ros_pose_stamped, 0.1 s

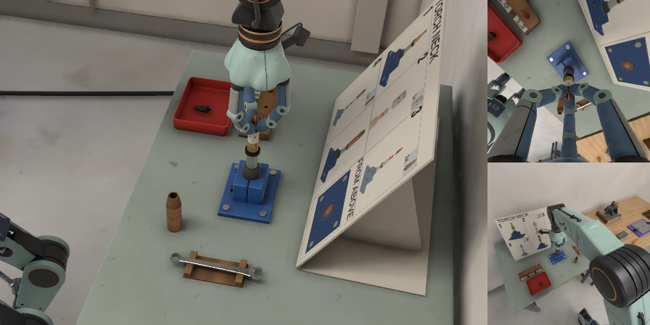R 540 -122 154, 0 0 -100, 28 -96 0, 5, tips 0 -11 146, 10 4 146, -8 6 146. Camera 526 -1017 907, 0 73 -68, 100 3 4
pose: {position: {x: 0.5404, y: -0.1217, z: 0.1544}, orientation: {x: 0.990, y: 0.142, z: -0.001, w: 0.001}}
gripper: {position: 0.0049}
thumb: {thumb_x: 0.0000, thumb_y: -0.0106, thumb_z: 0.1460}
index: {index_x: 0.0096, index_y: 0.0042, index_z: 0.1463}
middle: {middle_x: -0.0081, middle_y: 0.0063, middle_z: 0.1463}

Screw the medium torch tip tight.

pose: {position: {x: 0.5396, y: -0.1212, z: 0.1554}, orientation: {x: 0.995, y: -0.103, z: -0.001, w: 0.001}}
gripper: {position: 0.0000}
thumb: {thumb_x: 0.0000, thumb_y: -0.0020, thumb_z: 0.1417}
index: {index_x: -0.0057, index_y: 0.0001, index_z: 0.1375}
middle: {middle_x: 0.0022, middle_y: -0.0068, middle_z: 0.1375}
